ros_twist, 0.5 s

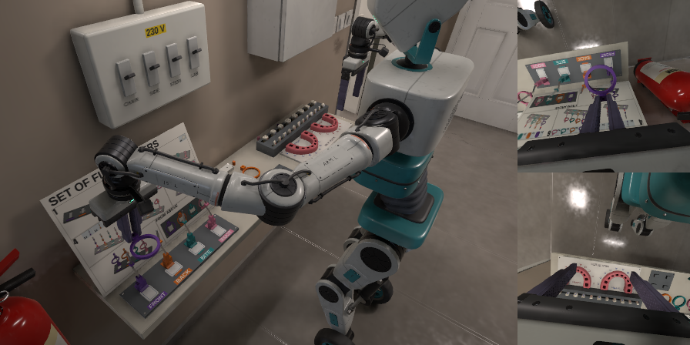R 290 -200 222, 0 0 -100, 0 100 0, 128. L 434 682 181, 21 -2 -98, 1 100 -1, 15. Base. Camera -111 930 795, 45 -63 -63, -81 -59 2

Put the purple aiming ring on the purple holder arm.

right_twist: {linear: {x: 0.000, y: 0.000, z: 0.000}, angular: {x: 0.00, y: 0.00, z: 0.00}}
right_gripper: {position: 0.128}
left_twist: {linear: {x: -0.009, y: 0.049, z: -0.024}, angular: {x: 0.00, y: 0.00, z: 0.00}}
left_gripper: {position: 0.000}
cmd_vel: {linear: {x: 0.000, y: 0.000}, angular: {z: 0.000}}
